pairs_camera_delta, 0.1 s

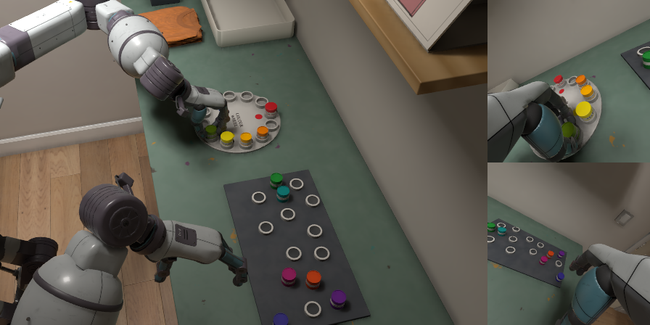R -84 206 971, 0 67 74, 100 -4 4, 119, tips 21 -14 152, 30 130 154, 6 130 155. L -94 -95 1487, 0 66 75, -84 41 -37, 23, tips 21 -36 153, 34 -79 155, 8 -79 154. Base. Camera 1088, 0 -67 -74

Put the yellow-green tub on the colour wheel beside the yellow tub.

L: position x=+0 y=+2 z=+3 grip=-15 thumb thumb_x=+2 thumb_y=-12 thumb_z=-3 index index_x=-1 index_y=+7 index_z=-2 middle middle_x=+0 middle_y=+5 middle_z=-2 | base forward=+0 left=+0 turn_left=+0.0
